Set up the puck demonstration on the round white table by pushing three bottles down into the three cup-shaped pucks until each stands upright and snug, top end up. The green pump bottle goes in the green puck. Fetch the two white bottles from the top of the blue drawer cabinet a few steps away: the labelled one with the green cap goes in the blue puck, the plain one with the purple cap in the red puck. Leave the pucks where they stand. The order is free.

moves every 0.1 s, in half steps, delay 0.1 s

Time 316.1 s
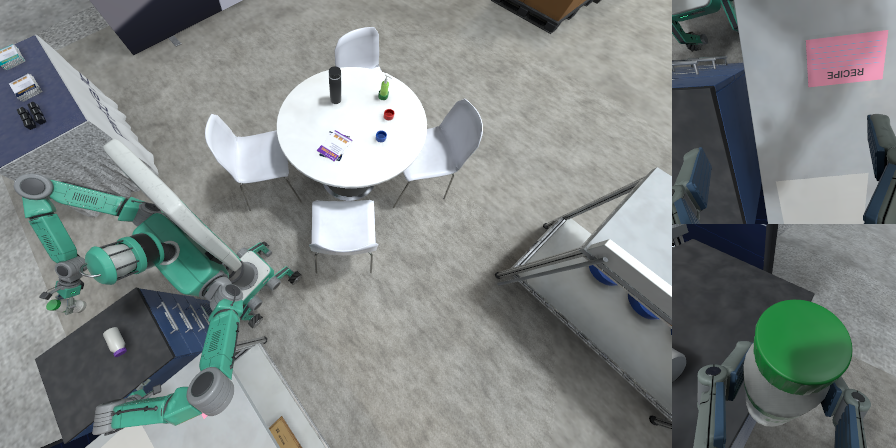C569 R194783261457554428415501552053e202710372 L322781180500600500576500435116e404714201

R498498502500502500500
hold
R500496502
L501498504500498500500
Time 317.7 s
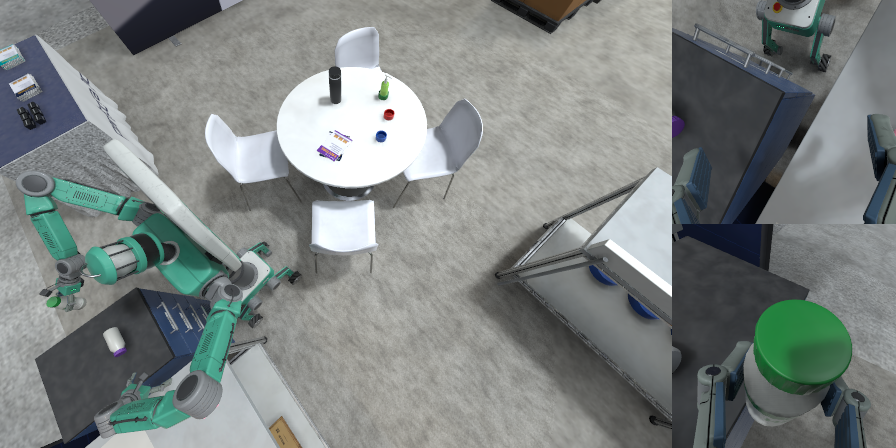C569 R193783263456554429415501553053e202710373 L307787195484591537596523487116e395714199

L420462544536466525500e483502494
L413450543537468531500e483502496
L409436538535466533500e487502496
L407424530534466535500e489502496
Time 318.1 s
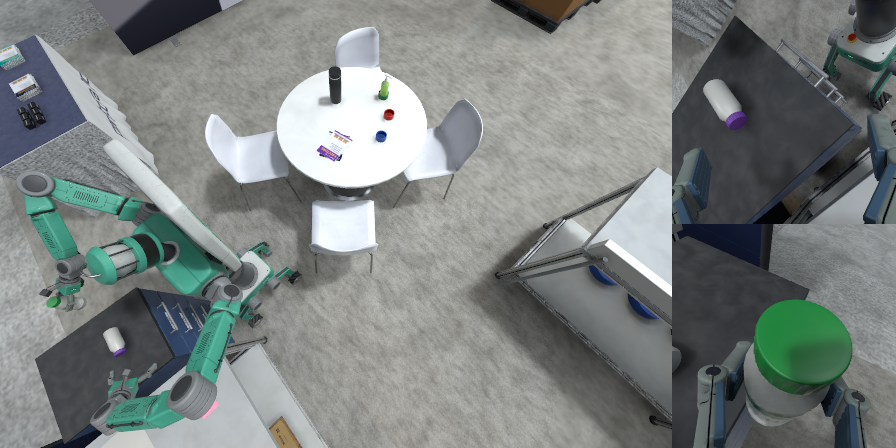C569 R193783263456554429415501553053e202710373 L290779203458574552590539518116e391713198

L410416519534464537500e490502497
L414414507536460535500e490502497
L419412496535456531500e490504497
L423414485536454527500e489502496
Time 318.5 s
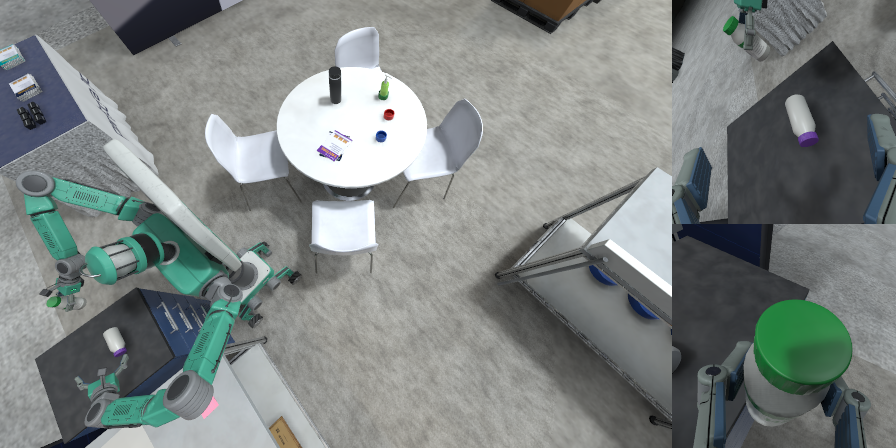C569 R193783263456554429415501553053e202710373 L270763206429547552570549552116e389713199

L432424476538452523500e489504496
R502496502 L442432464537452519500e489504496
L451446457538450513500e490504497
L461456453539450506500e490502497
